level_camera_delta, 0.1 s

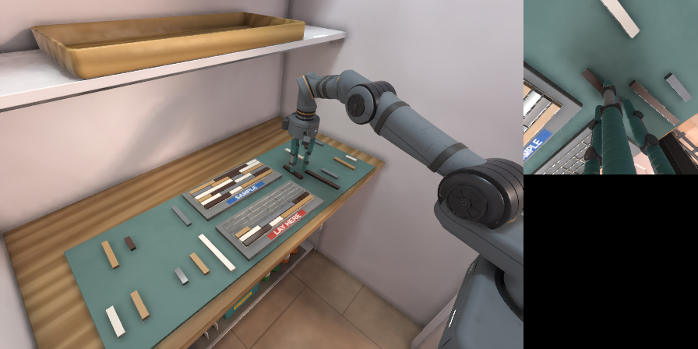R 154 563 796, -1 100 0, 75 1 66, 39. Camera 612, 2 61 79, 100 -4 0

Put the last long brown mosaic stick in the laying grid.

R504517498499502499500
